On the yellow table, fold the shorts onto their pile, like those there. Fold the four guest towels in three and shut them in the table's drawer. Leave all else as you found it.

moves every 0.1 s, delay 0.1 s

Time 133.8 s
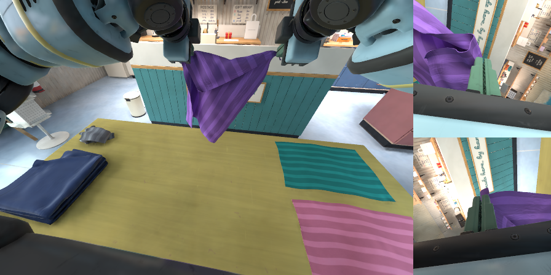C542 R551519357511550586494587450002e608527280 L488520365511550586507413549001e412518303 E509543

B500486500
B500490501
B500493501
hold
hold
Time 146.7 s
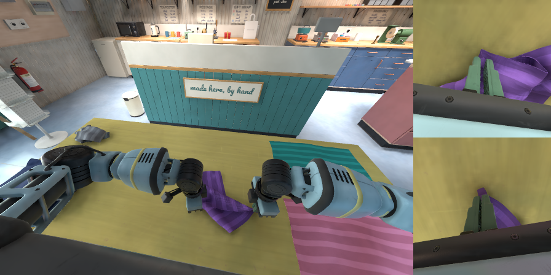C543 R547633299500600500499500400002e617571269 L489640305501600500484500599002e413574303 E509543

hold
hold
L500503499
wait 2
R500497500500501500500 L498495500499502501500
R500493500500503500500 L497486501499504501500
R501486501501504500500 L497474505502506500500
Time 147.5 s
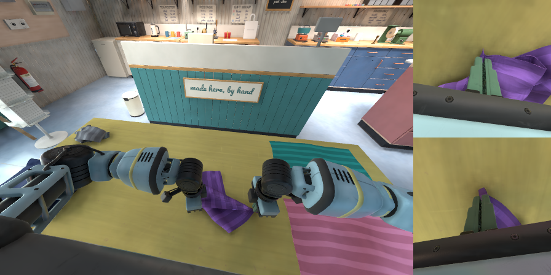C543 R546632299500600500497500400002e617570269 L489637305500600499486501599002e413573303 E509543

R501482502502504500500 L497467507504507500500
R502478504505503499500 L498464509505506501500
R503474507507502499500 L498465512506505500500
R503471510507502499500 L498466515507505500500
R503469512507502499500 L497466515507505500500
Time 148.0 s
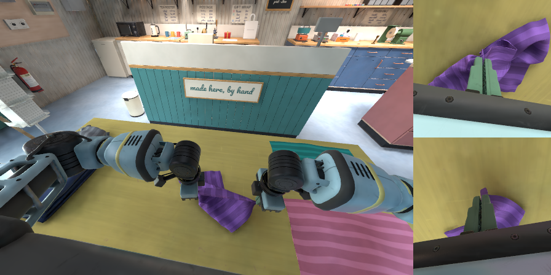C543 R547617303501599512491512401002e619565270 L488616312501599511499489599002e411562306 E509543

R504468514507502498500 L497466517507505500500e496476503
R504466516507502498500 L496466519508505500500
R504465517507502498500 L496467519508505500500
R505464518507502499500 L496467520507505500500
R506465519507502498500e500479504 L496467521507505501500
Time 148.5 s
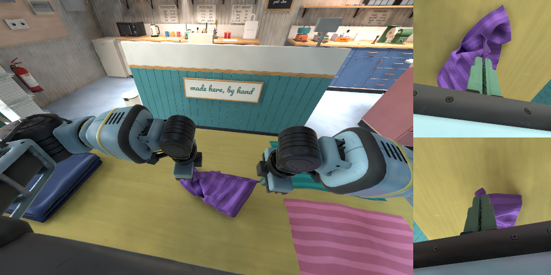C543 R548599311502597524488524404002e619556272 L487599321503597523508477597002e408551307 E509543

R506466519507502498500 L496467522508504501500
R506466519507502498500 L495468521508504501500
R507467519507502497500 L495468521508503500500
R508468519508501497500 L495468522509501500500
R509468520509501497500 L495468523509499500500
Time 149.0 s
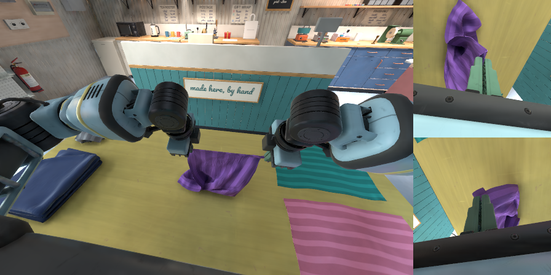C543 R550580322504592538487538408002e618546274 L486581331507592537514462591002e407542306 E509543

R509469520509501497500 L495469523509499500500e498482498
R509468521509502497500 L495468524509499500500
R509469521509502496500 L496469524509498500500
R509469522509501496500 L497469525510498500500
R509469523509501497500e498483500 L498469525510498501500
